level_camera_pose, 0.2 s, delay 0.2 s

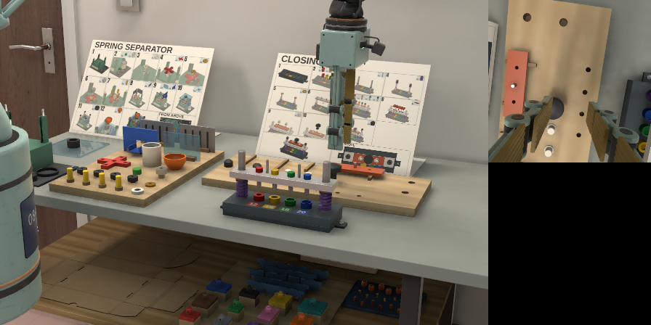R 219 434 1569, -1 100 -1, -41 -1 -91, 54. Base. Camera 579, 0 30 95, 100 0 0
R555609642499600499459499409054 B500500500

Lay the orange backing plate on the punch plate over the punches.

R565618661500600500460500408054
